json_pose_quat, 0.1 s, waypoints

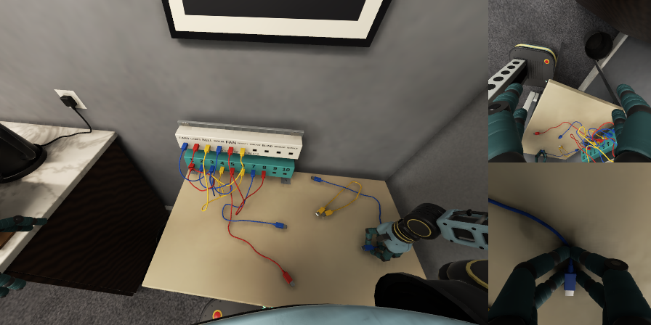R 222 -477 795, 0 -1 -100, -100 3 0, 0, tips 19 -6 130, 19 6 130, -19 14 131, -19 -13 130. L 303 439 1021, 5 -26 -96, 99 16 1, 112, tips 19 66 131, 19 -66 131, -19 -66 131, -19 66 131. Base. Camera 126 -13 1446, 63 -11 -77, -17 -99 0
{"right": {"position": [0.222, -0.477, 0.795], "rotation": [0.002, 0.695, -0.719, 0.005], "gripper": 0.000, "thumb": [0.019, -0.006, 0.130], "index": [0.019, 0.006, 0.130], "middle": [-0.019, 0.014, 0.131], "ring": [-0.019, -0.013, 0.130]}, "left": {"position": [0.303, 0.439, 1.021], "rotation": [0.104, 0.641, 0.756, -0.084], "gripper": 0.112, "thumb": [0.019, 0.066, 0.131], "index": [0.019, -0.066, 0.131], "middle": [-0.019, -0.066, 0.131], "ring": [-0.019, 0.066, 0.131]}, "base": [0.000, 0.000, 0.000]}

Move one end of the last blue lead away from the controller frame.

{"right": {"position": [0.223, -0.478, 0.796], "rotation": [0.004, 0.694, -0.720, 0.004], "gripper": 0.030, "thumb": [0.019, -0.022, 0.131], "index": [0.019, 0.024, 0.131], "middle": [-0.019, 0.023, 0.131], "ring": [-0.019, -0.023, 0.131]}, "base": [0.000, 0.000, 0.001]}
